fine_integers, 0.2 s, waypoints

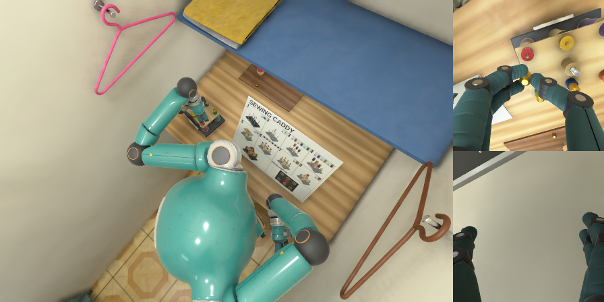R 266 -113 109, 17 -99 -1, 35 7 -93, 126, tips 0 -75 146, 12 74 147, -12 74 147. L -113 467 144, 1 0 -100, -46 89 0, 3, tips 0 10 145, 12 -9 146, -12 -12 147. Base. Camera 162 35 1073, -15 28 -95, 99 10 -13
26641,-11325,10882,1978,19957,-19091,12610,0,-7490,14558,1151,7365,14673,-1152,7365,14673,-11335,46666,14392,-7361,30407,30,328,0,994,14512,1151,-870,14631,-1152,-1218,14665,0,0,0

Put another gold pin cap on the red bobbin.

26647,-11303,10903,1987,19964,-19015,12610,0,-7487,14559,1152,7360,14675,-1151,7360,14675,-12888,45853,12759,-8214,30254,-13,0,0,194,14212,1151,-177,14353,-1151,-407,14364,-22,32,2
